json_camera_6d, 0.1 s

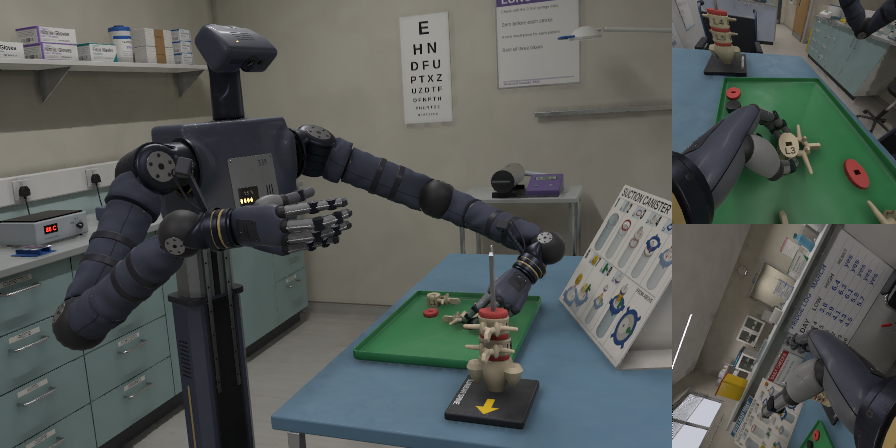R -19 -36 1018, 88 -30 35, 43 21 -88, 96, tips 15 -12 123, 21 106 124, 4 106 125, -13 107 122, -28 104 102. L 290 197 1465, -60 70 38, 36 -19 91, 39, tips 15 -20 124, 24 -74 126, 6 -73 125, -10 -40 60, -21 -40 54. Camera 492, -7 -98 -17
{"right": {"position": [-0.019, -0.036, 1.018], "rotation": [-0.191, -0.928, -0.319, 0.426, 0.215, -0.879], "gripper": 0.096, "thumb": [0.015, -0.012, 0.123], "index": [0.021, 0.106, 0.124], "middle": [0.004, 0.106, 0.125], "ring": [-0.013, 0.107, 0.122], "little": [-0.028, 0.104, 0.102]}, "left": {"position": [0.290, 0.197, 1.465], "rotation": [-0.712, -0.689, 0.138, 0.359, -0.187, 0.914], "gripper": 0.039, "thumb": [0.015, -0.020, 0.124], "index": [0.024, -0.074, 0.126], "middle": [0.006, -0.073, 0.125], "ring": [-0.010, -0.040, 0.060], "little": [-0.021, -0.040, 0.054]}}

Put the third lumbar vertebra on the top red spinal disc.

{"right": {"position": [-0.018, -0.036, 1.018], "rotation": [-0.191, -0.928, -0.320, 0.427, 0.215, -0.879], "gripper": 0.096, "thumb": [0.015, -0.012, 0.123], "index": [0.021, 0.106, 0.124], "middle": [0.004, 0.106, 0.125], "ring": [-0.013, 0.107, 0.122], "little": [-0.028, 0.104, 0.102]}, "left": {"position": [0.290, 0.191, 1.464], "rotation": [-0.711, -0.690, 0.135, 0.359, -0.191, 0.914], "gripper": 0.024, "thumb": [0.017, -0.046, 0.117], "index": [0.022, -0.059, 0.123], "middle": [0.005, -0.060, 0.122], "ring": [-0.010, -0.041, 0.058], "little": [-0.021, -0.040, 0.053]}}
